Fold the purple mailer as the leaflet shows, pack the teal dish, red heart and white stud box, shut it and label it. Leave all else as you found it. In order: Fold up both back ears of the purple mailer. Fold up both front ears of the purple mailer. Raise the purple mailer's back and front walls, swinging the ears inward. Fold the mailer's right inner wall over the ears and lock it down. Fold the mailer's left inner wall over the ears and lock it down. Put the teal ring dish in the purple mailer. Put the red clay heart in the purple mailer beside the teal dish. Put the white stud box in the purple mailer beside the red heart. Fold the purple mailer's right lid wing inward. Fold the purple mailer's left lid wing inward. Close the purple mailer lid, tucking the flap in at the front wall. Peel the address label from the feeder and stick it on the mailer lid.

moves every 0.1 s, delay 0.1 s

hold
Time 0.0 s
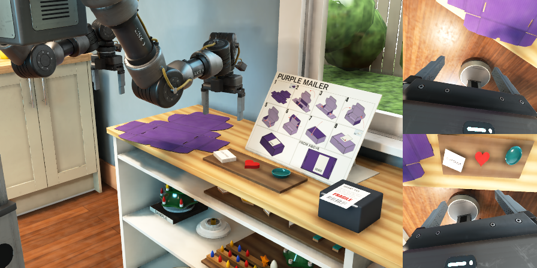C520 R514616597500600500584500445110e471575535 L415613664500600500584500445110e373573602

R500502500 L500502500
R500508500e500508500 L500508500e500508500
R500513500e500514500 L500513500e500514500
R500514500e499516500 L500514500e501516500
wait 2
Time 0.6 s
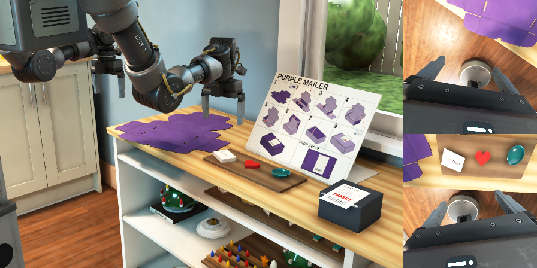C520 R514620597500600500584500445110e471579535 L415617664500600500584500445110e373577602

hold
L499500499
hold
hold
hold
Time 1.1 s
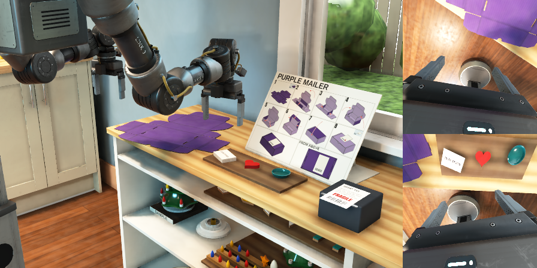C520 R514620597500600500584500445110e471579535 L415617664500600500584500445110e373577602

R501498501500500499500
R503496504501501496500
R506493507501502494500
R508491510502502492500
R510488514503502490500
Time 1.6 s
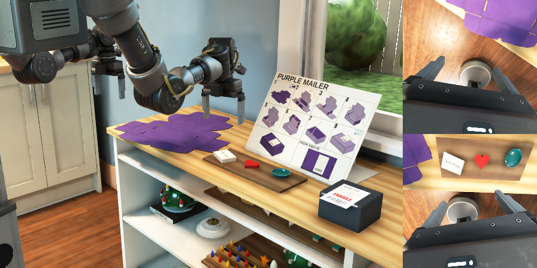C520 R515619599504600501583497444110e473579535 L415617664500600500584500445110e373577602

R510486516504503487500
R510484518504504486500
R507485518505503485500
R506487519507503484500
R504490517508502484500
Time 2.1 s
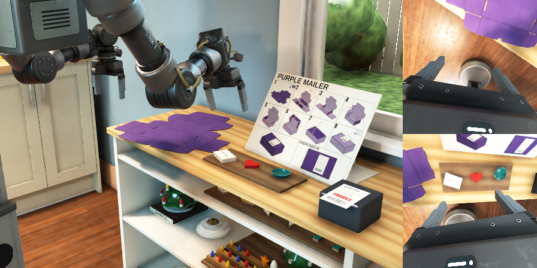C520 R520613606526597505578483440110e480577533 L415617664500600500584500445110e373577602

R502492517508501484500
R498494517510500485500
R493492522514497486500
R485486529519492489500e529484495
R475482536522487493500e532479498
